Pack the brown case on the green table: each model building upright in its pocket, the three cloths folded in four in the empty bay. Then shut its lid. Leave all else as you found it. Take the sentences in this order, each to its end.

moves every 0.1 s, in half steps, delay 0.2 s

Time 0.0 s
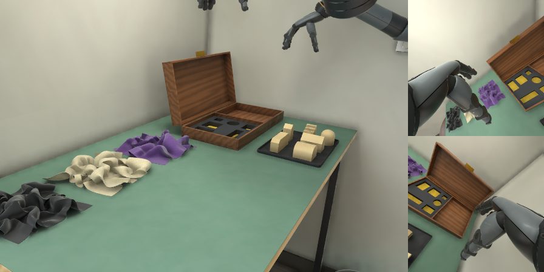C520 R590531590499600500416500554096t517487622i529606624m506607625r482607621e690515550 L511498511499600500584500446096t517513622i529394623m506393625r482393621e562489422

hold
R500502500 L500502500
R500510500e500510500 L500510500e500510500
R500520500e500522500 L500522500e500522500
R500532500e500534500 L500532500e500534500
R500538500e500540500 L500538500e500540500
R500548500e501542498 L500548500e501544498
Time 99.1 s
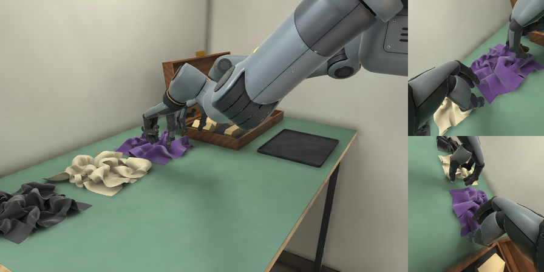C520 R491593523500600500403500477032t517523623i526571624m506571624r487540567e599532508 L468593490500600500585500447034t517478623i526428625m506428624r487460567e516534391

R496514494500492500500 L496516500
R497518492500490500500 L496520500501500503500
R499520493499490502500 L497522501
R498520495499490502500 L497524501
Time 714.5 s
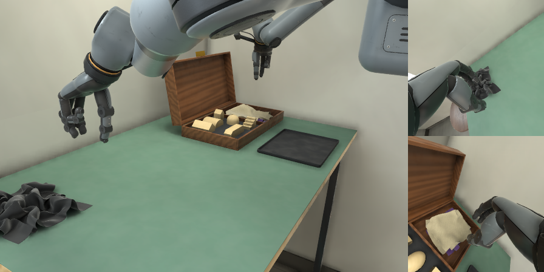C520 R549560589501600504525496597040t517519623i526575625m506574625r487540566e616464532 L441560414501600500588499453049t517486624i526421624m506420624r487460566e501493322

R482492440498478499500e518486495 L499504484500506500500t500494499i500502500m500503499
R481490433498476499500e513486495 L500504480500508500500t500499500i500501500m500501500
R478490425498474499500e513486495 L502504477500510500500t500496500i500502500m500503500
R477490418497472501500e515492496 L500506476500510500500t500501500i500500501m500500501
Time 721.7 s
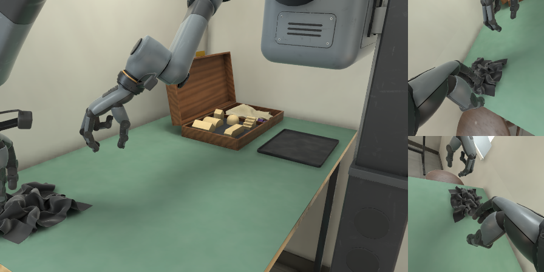C520 R446576434503600501403503477039t517519623i526574625m506574625r487540566e509483509 L408580388501600497531497405035t517478623i526427624m506427624r487460566e474477332

R476538480499498502500e494528462 L499530513499498502500
R477536478499496502500e495528460 L500530513
R477536478e497536459 L499530513500498500500
R477538478500498500500e504548462 L499530513
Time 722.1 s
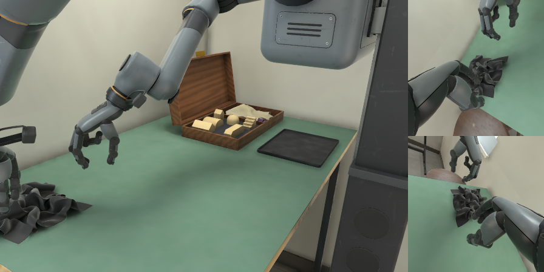C520 R440585429504600501403504476039t517519623i526574625m506574625r487540566e507490501 L408587391501600497532497405034t517479623i526427625m506428624r487460567e472483334

R477538478e512556466 L497530512
R480534482500498500500e514554467 L497528512
R484526486e512540470 L499520511
R491516491e509526482 L499512506499498502500
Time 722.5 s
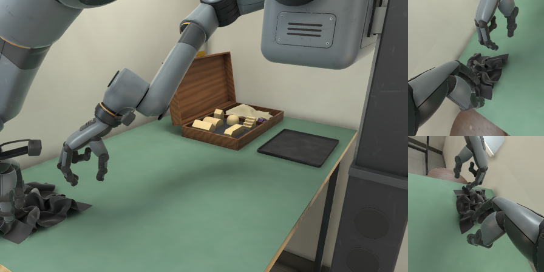C520 R435593424504600501404504474039t517519623i526574625m506574625r487540566e508499492 L407594393501600497533497406035t517479623i526427625m506428624r487460567e470488336

hold
R500500500 L502500501500500500500
hold
R500500500
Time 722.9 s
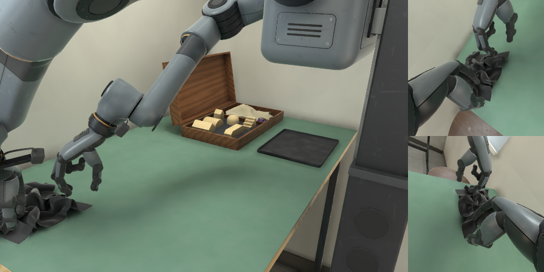C520 R433597422504600501404504473039t517519623i526574625m506574625r487540566e510506488 L407597395501600497534497406035t517479623i526427625m506428624r487460567e469491338

R500502500 L500502500
R500508500 L500508500
R500516500e510522494 L499516502
R501520498e513528491 L501522503
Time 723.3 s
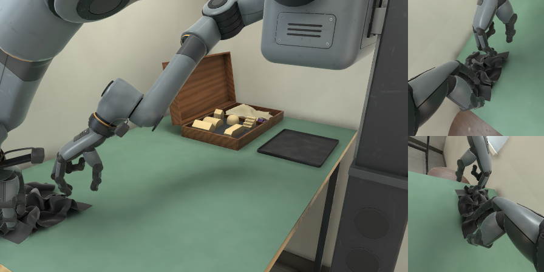C520 R433597422504600501404504473039t517519623i526574625m506574625r487540566e510506488 L407597395501600497534497406035t517479623i526427625m506428624r487460567e469491338

R501522498e512528488 L502524501
R500524500e513526486 L502524501
R500524500e514524484 L500522500
R500520500e511522485 L500518500
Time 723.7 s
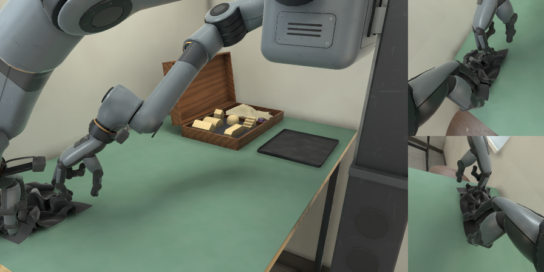C520 R433601421504600501404504473039t517519623i526574625m506574625r487540566e512511486 L407601395501600497534497406035t517479623i526427625m506428624r487460567e469494339

R500516500e510518489 L500514500
Ri500501500 L500508500
hold
Ri500501500
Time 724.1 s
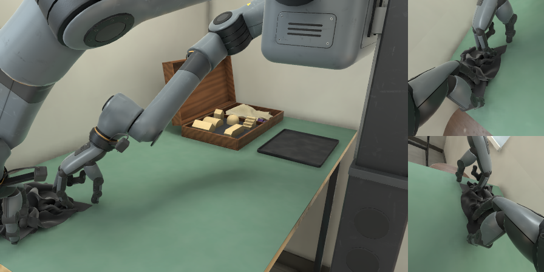C520 R433605421504600501404504473038t517519623i526574625m506574625r487540566e515515483 L407606395501600497534497406035t517479623i526427625m506428624r487460567e469498340

hold
Lm500499501
R500502500 L500502500
L500504500
R500502500500498500500
R500502500
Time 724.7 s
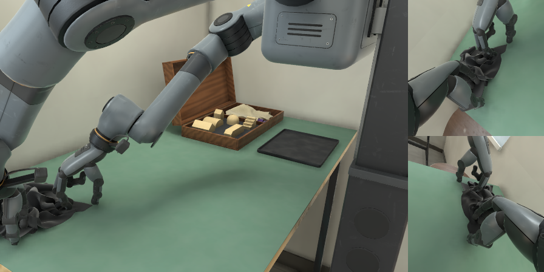C520 R433606421503600501404504473039t517519623i526575625m506574625r487540566e515516483 L407606395501600497534497406034t517479623i526427625m506428625r487460567e469498340

Lm500498500
R500502500
R500502500
R500504500 Lm500497501
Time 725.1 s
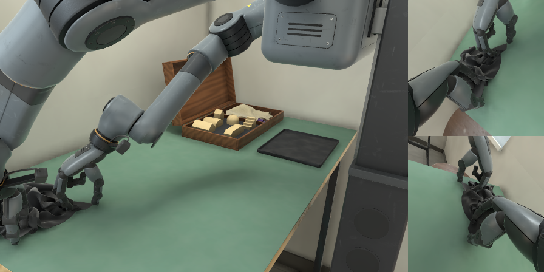C520 R433606421503600501404503473039t517519623i526575625m506574625r487540566e515516482 L407606395501600497534497406034t517479623i526428625m506428624r487460567e469498340

hold
R500504500
L500504500
hold
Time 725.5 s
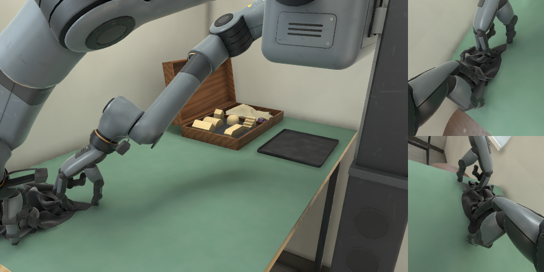C520 R433606421503600501404503473039t517519623i526575625m506574625r487540566e515516482 L407606395501600497534497406035t517479623i526427625m506428624r487460567e469498340

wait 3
Lm500497501
R502504501499500502500i500499500 L500504500500500500500m500497502
R502504501500500504500 L500504500503500499500i500500501
R502504501500500504500 L500504500504500500500
hold
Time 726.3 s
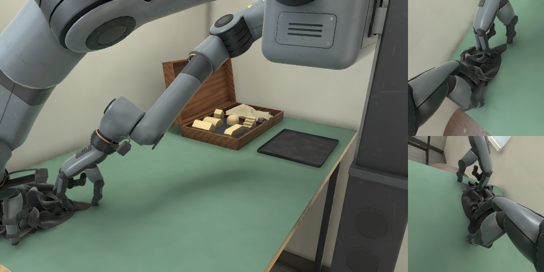C520 R433606421502600500404502473039t517519623i526575625m506574625r487540566e515517483 L407606395501600498534498406035t517479623i526428625m506428625r487460567e469498340

R500502500499500502500
Li500499500m500496501
hold
Li500499499
